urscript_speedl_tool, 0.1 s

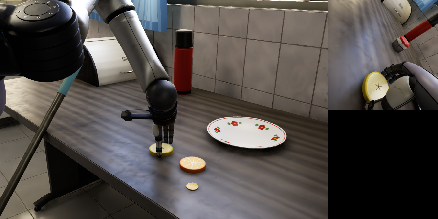R -6 391 785, 0 100 0, 10 0 100, 62, tips 13 2 104, 18 77 105, 3 77 105, -10 76 102. Camera 1156, 0 34 94, 100 -1 0

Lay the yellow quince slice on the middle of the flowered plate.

speedl(in_tool([0.000, 0.000, 0.000, 0.00, 0.00, 0.00]), a=5)
rq_move(109)
set_thumb([0.001, 0.048, 0.000])
set_index([0.000, -0.021, 0.000])
set_middle([0.000, 0.000, 0.000])
set_ring([0.000, 0.000, 0.000])
